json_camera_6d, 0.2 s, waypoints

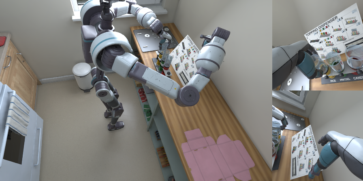R 520 -308 1199, -6 56 82, 34 -77 55, 119, tips 21 -14 152, 30 130 154, 6 130 155. L 256 -398 1417, -7 56 83, -89 34 -30, 50, tips 22 -21 153, 30 -92 155, 6 -91 155. Base. Camera 2012, 7 -56 -83
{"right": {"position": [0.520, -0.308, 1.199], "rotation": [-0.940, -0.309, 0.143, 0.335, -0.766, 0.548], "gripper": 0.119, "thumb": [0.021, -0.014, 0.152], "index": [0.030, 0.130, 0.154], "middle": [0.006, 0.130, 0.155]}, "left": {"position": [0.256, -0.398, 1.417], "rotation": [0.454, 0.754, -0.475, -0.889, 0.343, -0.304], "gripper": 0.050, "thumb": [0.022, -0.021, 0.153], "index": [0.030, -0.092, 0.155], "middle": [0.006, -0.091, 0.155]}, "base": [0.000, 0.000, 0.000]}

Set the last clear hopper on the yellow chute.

{"right": {"position": [0.520, -0.307, 1.200], "rotation": [-0.940, -0.309, 0.143, 0.335, -0.766, 0.548], "gripper": 0.119, "thumb": [0.021, -0.014, 0.152], "index": [0.030, 0.130, 0.154], "middle": [0.006, 0.130, 0.155]}, "left": {"position": [0.255, -0.396, 1.422], "rotation": [0.455, 0.747, -0.485, -0.889, 0.343, -0.304], "gripper": 0.035, "thumb": [0.022, -0.036, 0.151], "index": [0.029, -0.081, 0.154], "middle": [0.006, -0.085, 0.153]}, "base": [0.000, 0.000, 0.000]}
